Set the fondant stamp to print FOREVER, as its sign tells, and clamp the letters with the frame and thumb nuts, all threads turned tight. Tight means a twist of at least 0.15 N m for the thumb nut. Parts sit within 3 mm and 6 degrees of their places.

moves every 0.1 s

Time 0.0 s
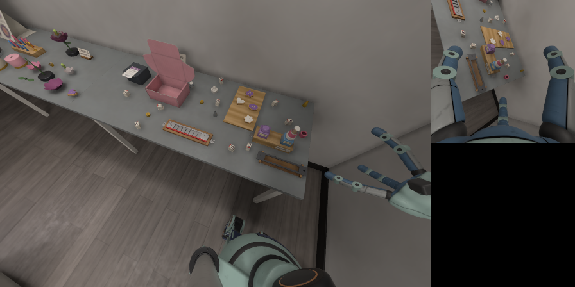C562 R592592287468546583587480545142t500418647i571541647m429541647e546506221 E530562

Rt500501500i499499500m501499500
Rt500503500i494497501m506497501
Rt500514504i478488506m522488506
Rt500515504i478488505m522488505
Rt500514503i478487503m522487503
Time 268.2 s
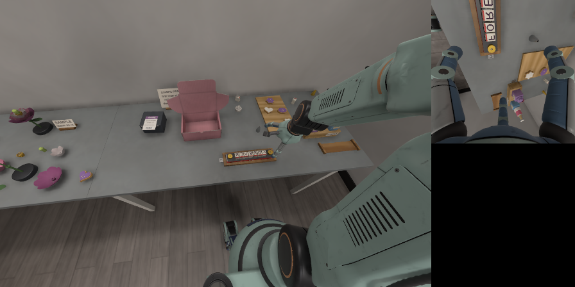C557 R569636344506594533539467586142t500418646i571541647m429541647e553511268 E494557

done
